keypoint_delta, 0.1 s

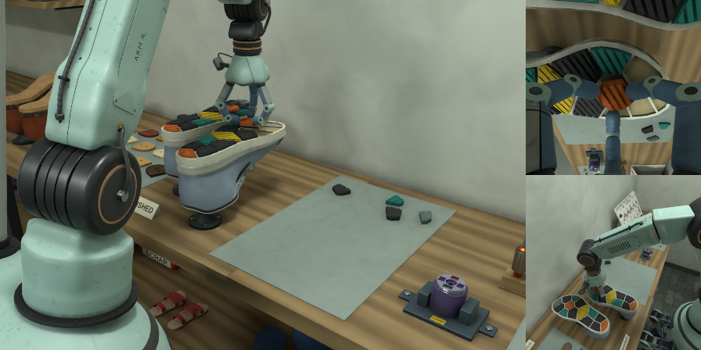R -33 362 1088, 0 100 0, 95 0 30, 33, tips 0 -26 132, 21 12 132, -21 12 132. Base. Camera 542, 0 41 91, 100 0 0

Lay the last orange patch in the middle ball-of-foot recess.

R500503500514500504486500496t500504498i493497497m507496496 B500500500
